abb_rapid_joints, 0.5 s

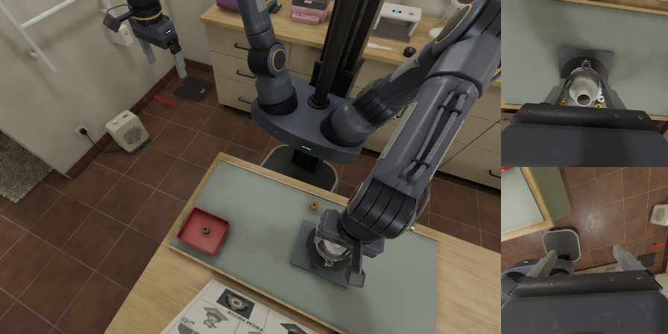R joints 8 1 6 85 -20 92 -3, 381 -336 280, 0 0 -100, 0 -100 0, 110. L joints -9 29 -14 83 -14 68 13, 512 269 121, 0 0 -100, 20 -98 0, 68. Torso joints 473. Base. Camera 722 190 662, -43 -32 -84, -57 82 -2
T_ROB_R: MoveAbsJ [7.8,1.3,5.5,85.3,-20.1,92.4,-3.3], vmax, fine, tool0;
T_ROB_R: g_MoveTo 110.0;
T_ROB_L: MoveAbsJ [-8.9,28.9,-14.0,83.0,-14.3,68.3,13.3], vmax, fine, tool0;
T_ROB_L: g_MoveTo 68.2;
Set_torso [473.4];
Set_base [0.0,0.0,0.0];

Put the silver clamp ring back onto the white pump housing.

T_ROB_L: MoveAbsJ [-8.8,29.1,-14.0,83.3,-14.3,67.8,13.2], vmax, fine, tool0;
T_ROB_L: g_MoveTo 60.4;
